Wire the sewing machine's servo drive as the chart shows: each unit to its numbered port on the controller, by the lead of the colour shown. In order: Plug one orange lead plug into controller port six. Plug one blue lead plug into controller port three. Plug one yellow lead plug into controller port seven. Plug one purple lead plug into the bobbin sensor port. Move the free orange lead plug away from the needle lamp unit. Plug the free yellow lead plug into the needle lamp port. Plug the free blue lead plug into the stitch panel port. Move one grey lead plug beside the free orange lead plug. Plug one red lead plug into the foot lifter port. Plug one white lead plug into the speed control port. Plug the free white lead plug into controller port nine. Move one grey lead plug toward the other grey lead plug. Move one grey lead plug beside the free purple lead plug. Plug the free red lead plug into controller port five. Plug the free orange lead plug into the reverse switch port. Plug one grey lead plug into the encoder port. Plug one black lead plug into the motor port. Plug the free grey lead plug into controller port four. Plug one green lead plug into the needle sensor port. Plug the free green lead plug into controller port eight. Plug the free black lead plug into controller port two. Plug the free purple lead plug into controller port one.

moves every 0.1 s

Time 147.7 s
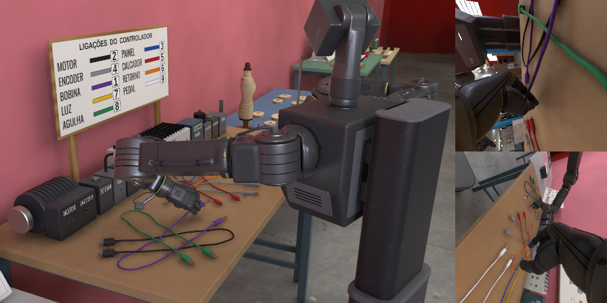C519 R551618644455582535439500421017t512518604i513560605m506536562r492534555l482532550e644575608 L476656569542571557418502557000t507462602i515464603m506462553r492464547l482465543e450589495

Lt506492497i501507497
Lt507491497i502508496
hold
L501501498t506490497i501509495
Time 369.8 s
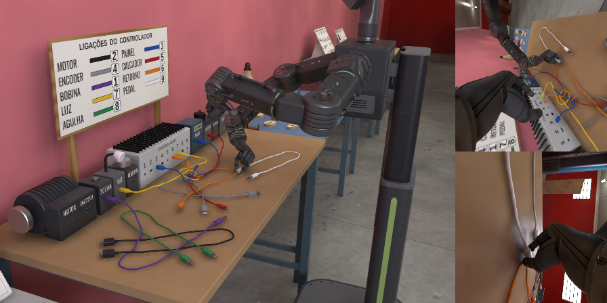C519 R511658659465570438586497449003t509526604i514545606m506537557r492534552l483533547e558586729 L484600610449582526454500411018t512482604i513440606m506463562r492466555l482467550e556573542

hold
Rm500500497r500500498l500500498
hold
hold
R500500501500500500500m500501499r500501498l500501499
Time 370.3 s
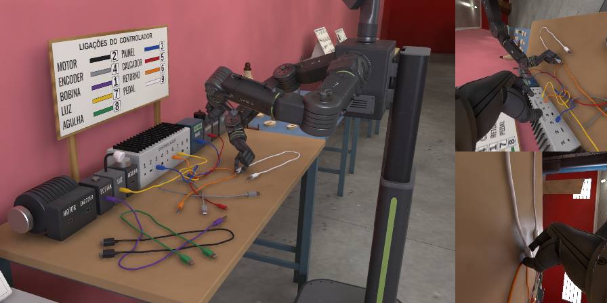C519 R511658659465570438586497449003t509526604i514546606m506537554r492534549l483533544e558586729 L484600610449582526454500411018t512482604i513440606m506463562r492466555l482467550e556573542

hold
hold
R501500501
R501499501500500500500r499501499l500501499
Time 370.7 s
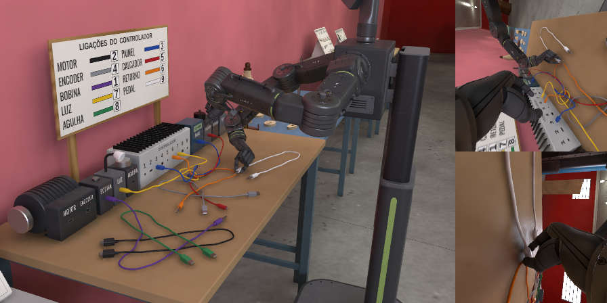C519 R511658659465570438586497449003t510526604i514546606m506537553r492535548l482534544e558586729 L484600610449582526454500411018t512482604i513440606m506463562r492466555l482467550e556573542

hold
hold
hold
hold
Rt502508498i500490497
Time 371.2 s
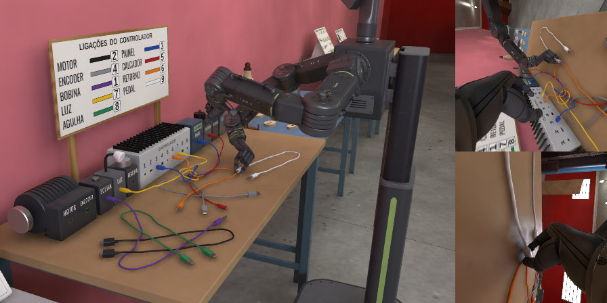C519 R511657659465570437586497449003t510526604i515545606m506537553r491536547l482535543e558585729 L484600610449582526454500411018t512482604i513440606m506463562r492466555l482467550e556573542

R502500500t500501500i500501500
Rt500499500
Rt501500500i501502501
Rt500499499i500503500
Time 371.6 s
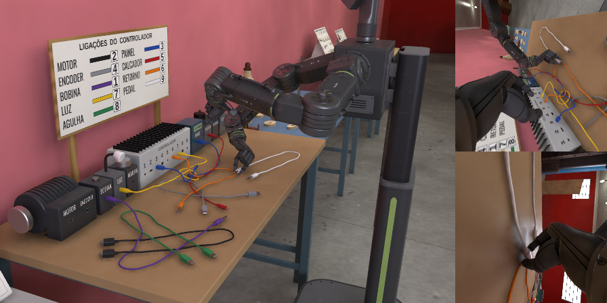C519 R511658659465570438586497449006t509523604i515546606m506537553r491536547l482535543e558585729 L484600610449582526454500411018t512482604i513440606m506463562r492466555l482467550e556573542

Rt501499499i500504500
Rt502492500i499514499m500499503r500500502l500500502
Rt502490500i498518497m500500505r500499503l500499502
Rt502493501i498518497m500500505r500498504l500498505
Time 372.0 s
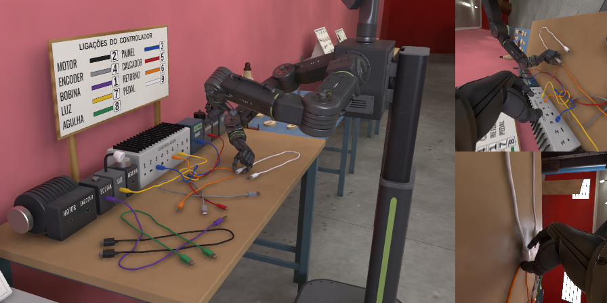C519 R511658659465570437586497449019t510517604i513560604m506537557r491535549l482534545e558585729 L484600610449582526454500411018t512482604i513440606m506463562r492466555l482467550e556573542

Rt503497500i499506499m500500505r500499505l500499503
R502495502501500501500t503500501i500498502m500500504
R503489505502500501500t503502501i500495502m500500503r500501503l501500501
R504482507t503503501r500500502l501500501
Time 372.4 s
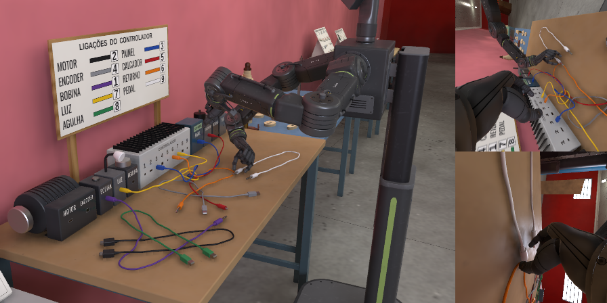C519 R512656660465571438586498449020t513517605i513561605m506537561r491534554l482533548e558584730 L484600610449582526454500411018t512482604i513440606m506463562r492466555l482467550e556573542

R505477507502500500500t501503500m500500501l500500501
R504478506t500501500l500500501
R503483504r500500501l500500501
R502490502t499500500l500500501
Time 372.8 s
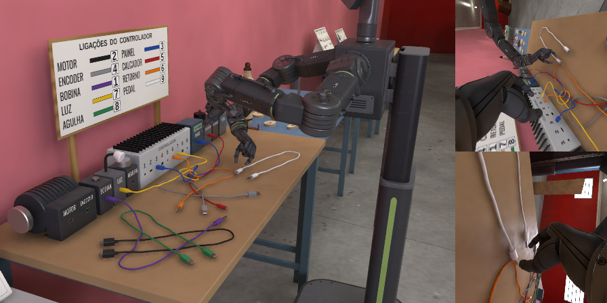C519 R512649661465572440586499448018t513518605i513561605m506537562r492534555l482533549e557578735 L484600610449582526454500411018t512482604i513440606m506463562r492466555l482467550e556573542

hold
R502497501l501500501
hold
hold
hold
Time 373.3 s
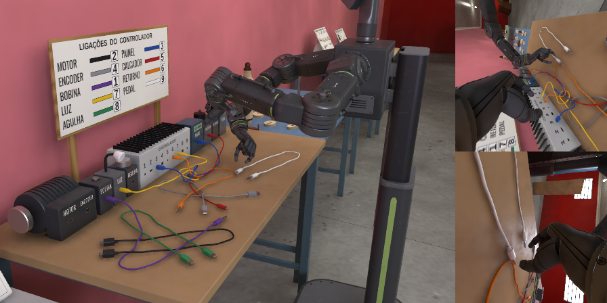C519 R512649662465571440586499449018t513519605i513561605m506537562r492534556l482533550e557577736 L484600610449582526454500411018t512482604i513440606m506463562r492466555l482467550e556573542

R500509499
R498519497499501501500
R497527496
R497527496
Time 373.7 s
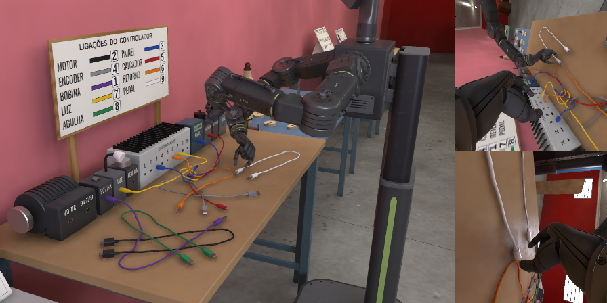C519 R512653661464571439586499448018t513519605i513561605m506537562r492534556l482533550e558581733 L484600610449582526454500411018t512482604i513440606m506463562r492466555l482467550e556573542

R498520498
R499511499
R500505500500501500500
hold
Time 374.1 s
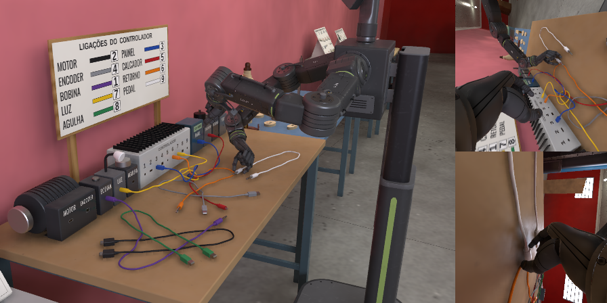C519 R511658660464570439585499448017t510519604i512561605m506537562r492534556l482533550e558585730 L484600610449582526454500411018t512482604i513440606m506463562r492466555l482467550e556573542

Rt503499500
Rt505499500i501499500
hold
Rt506498500
R501502499t504504501i501495500
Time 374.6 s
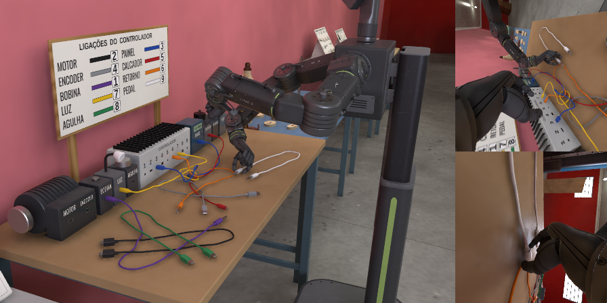C519 R511658660464570439585499447017t510519604i512561605m506537562r492534556l482533550e558586730 L484600610449582526454500411018t512482604i513440606m506463562r492466555l482467550e556573542

R501501499t503504501
Ri501495500
Rt503506500i501493500
Rt503507500
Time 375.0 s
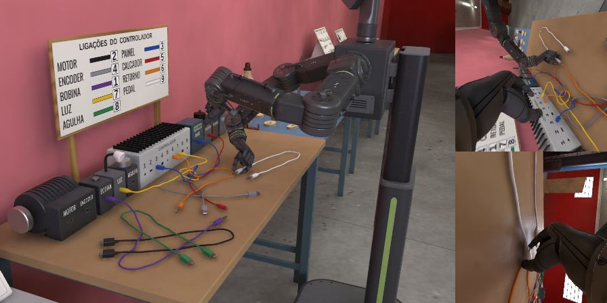C519 R511658660463570439585499447014t510521605i512558606m506537562r492534556l482533550e558585730 L484600610449582526454500411018t512482604i513440606m506463562r492466555l482467550e556573542

Ri501493500
R501501500t503508499i501491499
Rt502507499i501491499
Rt501506500i501490499
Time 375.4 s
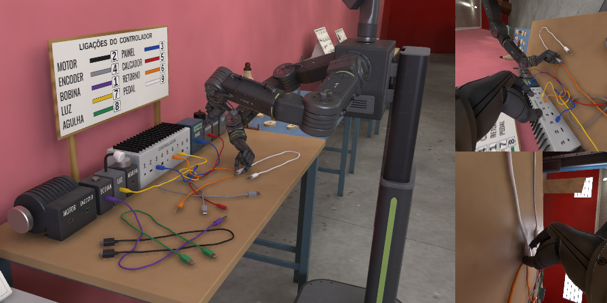C519 R511658660464570439585498448006t512528604i512555606m506537562r492534556l482533550e558585730 L484600610449582526454500411018t512482604i513440606m506463562r492466555l482467550e556573542

hold
Rt501500500
R501500501500500500500t501505498i502489497r500500499
Rt502511496i503483494m500500497r500500497l500500498
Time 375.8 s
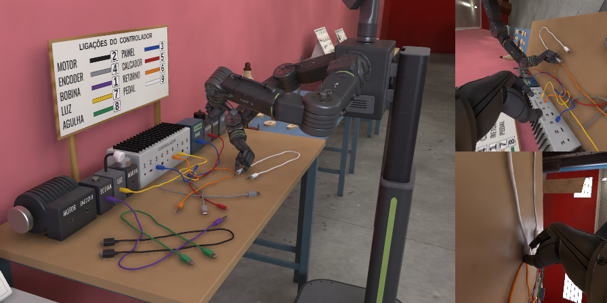C519 R511658660464570439585498448002t512530605i513552607m506537562r492534555l482533550e558585730 L484600610449582526454500411018t512482604i513440606m506463562r492466555l482467550e556573542

Rt502515494i503480492
Ri503482493
R501499501500500500500t502516494i503482493m500500497r500500498l501500498
Rr500500498
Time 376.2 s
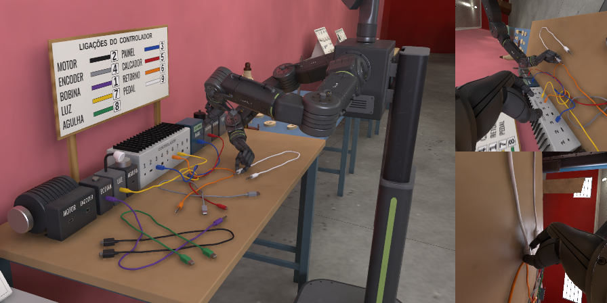C519 R511658660464570439585498448001t512530604i513551606m506537558r492534552l483533547e558585730 L484600610449582526454500411018t512482604i513440606m506463562r492466555l482467550e556573542

Rt502515495m500500497r500500498l501500498
hold
Ri503483494m500500498r500500498l500500499
Rt501507498i501492498m500500499r500500499
Rt500500499i500501500m500500501r500500501l500500501
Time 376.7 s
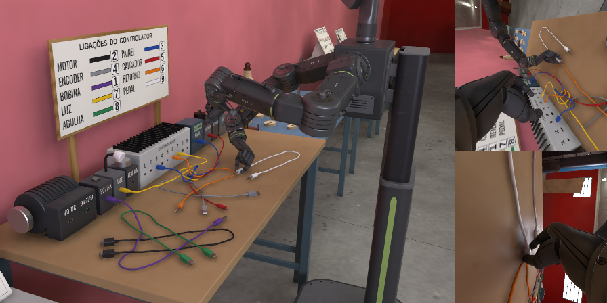C519 R511658660464570439585498448002t512530604i513551606m506537555r492534550l482533545e558585730 L484600610449582526454500411018t512482604i513440606m506463562r492466555l482467550e556573542

Rt500499500
Rt500499500i500502500
Rt500498500i500502500
Rt500497500i499503500
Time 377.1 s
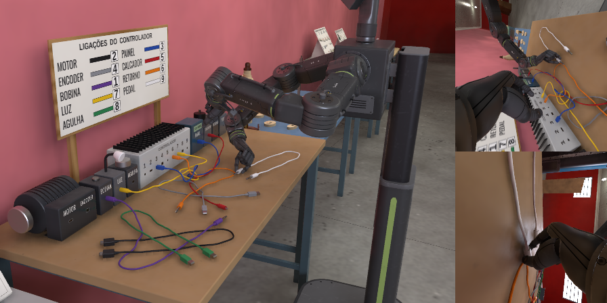C519 R511658660464570439585498448005t512527605i513553606m506537557r492534552l482533547e558585730 L484600610449582526454500411018t512482604i513440606m506463562r492466555l482467550e556573542

Rt500492500i499509499m500500502r500500501l500500501
Rt501492500i500507499m500499503r500500502
Rm499499504l500500501
Ri500501500r500500502l500500501
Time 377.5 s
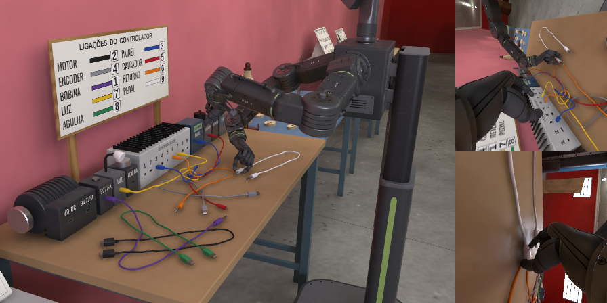C519 R511658660464570439585498448015t512521604i512560605m506537559r492534553l482533547e558585730 L484600610449582526454500411018t512482604i513440606m506463562r492466555l482467550e556573542

Rm500500502r500500502l500500501
Rt500498500m500500502l500500501
R502494502i500499500l500500501
R503485504501500501500l500500501
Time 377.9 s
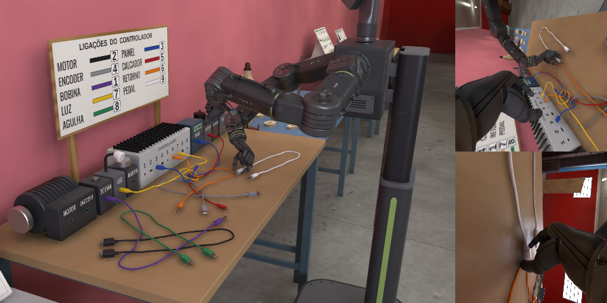C519 R511658660464571439585498448017t512518604i512561606m505536562r492534555l482533549e558585730 L484600610449582526454500411018t512482604i513440606m506463562r492466555l482467550e556573542

R503478506
R504475507t501500500
R504478506
R503484505t500501500
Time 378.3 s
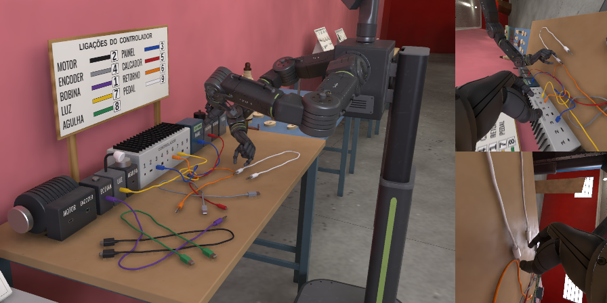C519 R512650662463571440585499447018t513518604i512561606m505536562r492534555l482533549e558579736 L484600610449582526454500411018t512482604i513440606m506463562r492466555l482467550e556573542

R502491502
R501495501
hold
R502498501
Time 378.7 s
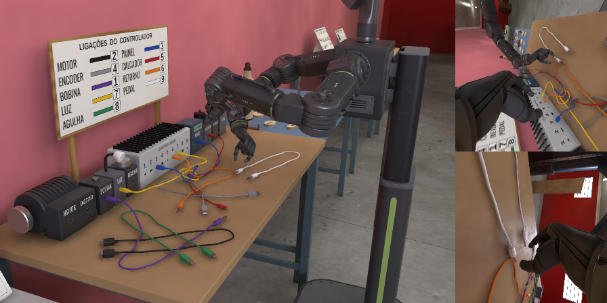C519 R512648663464571439585499448017t512519604i512561606m505536562r492534555l482533549e558577737 L484600610449582526454500411018t512482604i513440606m506463562r492466555l482467550e556573542

hold
hold
hold
R502499499
R508499495500501500500
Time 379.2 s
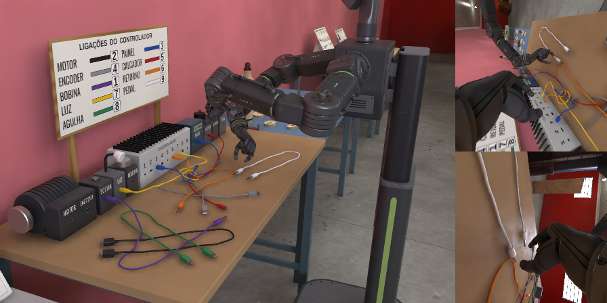C519 R512648663464571439585499448017t512519604i512561606m505536562r492534555l482533549e558577737 L484600610449582526454500411018t512482604i513440606m506463562r492466555l482467550e556573542

R516498488500502500500
R528497479500505500500
R536496473500506500500
R535496474500506500500
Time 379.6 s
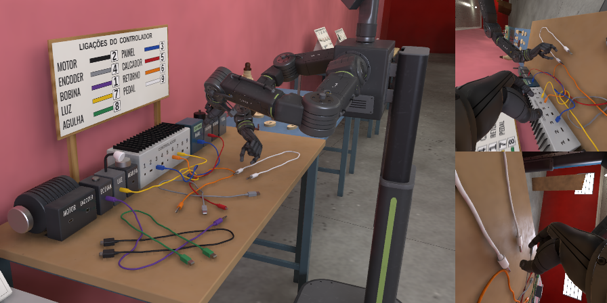C519 R517648658462571441583499445017t512519604i512561606m505536562r492534555l482533549e559575739 L484600610449582526454500411018t512482604i513440606m506463562r492466555l482467550e556573542

R528497480499505500500
R518498487
R510499493
R505499497
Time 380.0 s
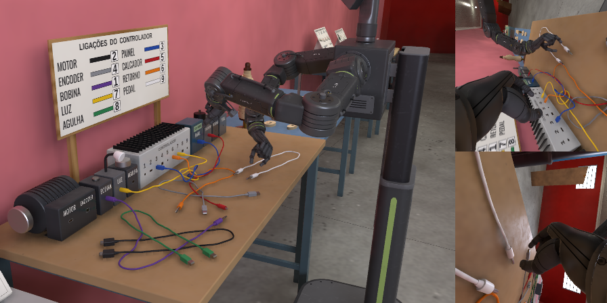C519 R526647651458571443580499440017t512519604i512561606m505536562r492534555l482533549e559574740 L484600610449582526454500411018t512482604i513440606m506463562r492466555l482467550e556573542

R503499499
R503499500500500500500
hold
hold
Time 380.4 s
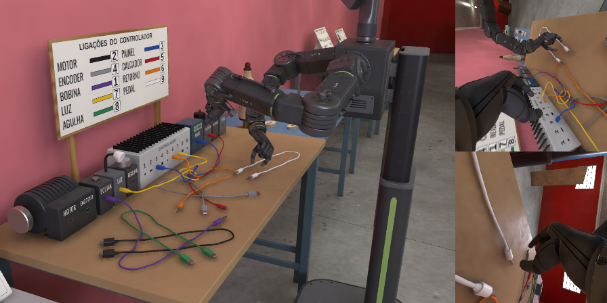C519 R526647651459571443580498440017t512519604i512561606m505536562r492534555l482533549e559574740 L484600610449582526454500411018t512482604i513440606m506463562r492466555l482467550e556573542

hold
R500506499500501500500
R498513498500503500500
R497520497500504500500
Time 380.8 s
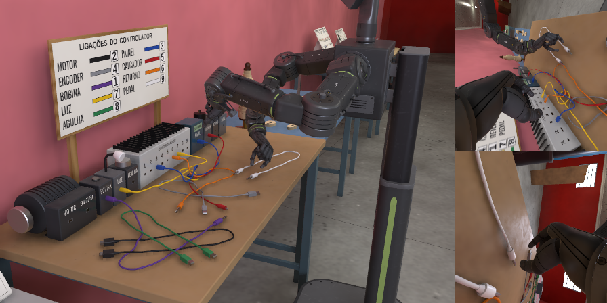C519 R526649651458571443579498439017t512519604i512561606m505536562r492534555l482533549e559576740 L484600610449582526454500411018t512482604i513440606m506463562r492466555l482467550e556573542

R497523496500504500500
R497522496500504500500
R497520497500504500500
R498513498
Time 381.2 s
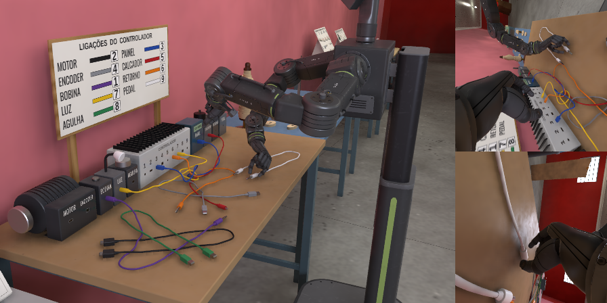C519 R524657649456571445576498435017t512519604i512561606m505536562r492534555l482533549e559582737 L484600610449582526454500411018t512482604i513440606m506463562r492466555l482467550e556573542

R500507499
hold
hold
hold
Rt501504500i500494500
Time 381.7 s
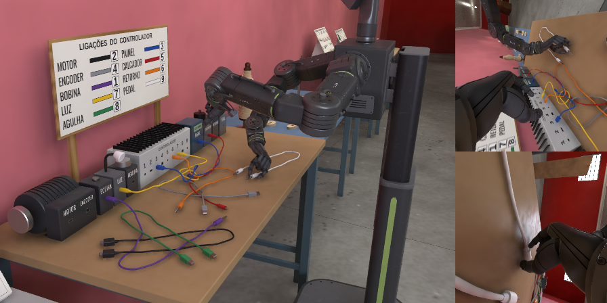C519 R524658649455571446576498435017t512519604i512560606m505536562r492534555l482533549e560583736 L484600610449582526454500411018t512482604i513440606m506463562r492466555l482467550e556573542

hold
Rt501504500i500494500
Rt501504500i501494500
Rt501504500i501494500
